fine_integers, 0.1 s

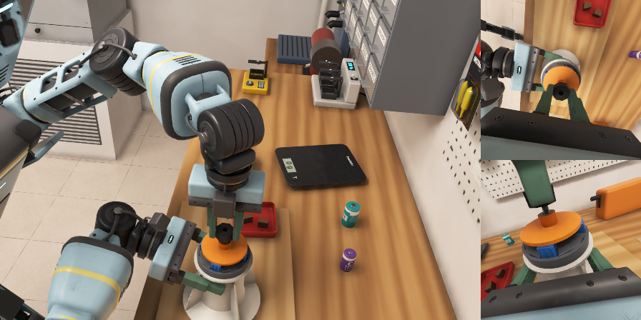R 596 75 101, 96 3 -26, 3 -100 -1, 79. L 596 74 201, -1 3 -100, 99 13 -1, 29. Base. Camera 703 -403 729, -15 78 -61, 97 23 5
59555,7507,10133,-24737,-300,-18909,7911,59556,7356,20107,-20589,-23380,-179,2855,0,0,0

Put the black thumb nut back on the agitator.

59590,7502,10113,-24749,-319,-18946,7027,59590,7479,19671,-20643,-23421,5,0,-10,6,0
